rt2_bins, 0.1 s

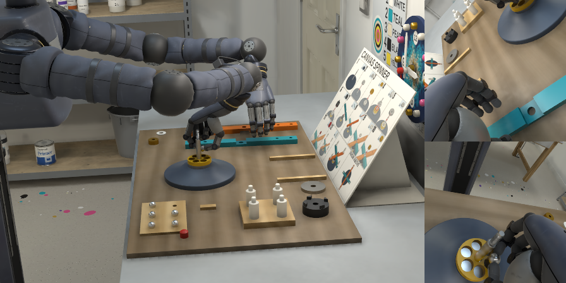R 455 -38 920, -9 -15 -98, -87 49 0, 4, tips 18 33 106, 18 60 108, 6 45 65, -10 42 58, -22 41 52. L 608 141 907, 4 0 -100, 4 100 0, 40, tips 15 -19 124, 21 -74 126, 4 -74 125, -12 -75 122, -27 -77 109. Base. Camera 408 -1687 1569, 4 93 -35, 100 -6 -4

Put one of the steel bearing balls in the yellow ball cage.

0 128 129 125 128 128 128 255 128 128 128 128 128 128 128 128 128 128 128 128 128 128 128 128 128 128 128 128 128 148 128 128 128 128 128 128 128 128 128 128 128 128 128 128 128 128 128 128
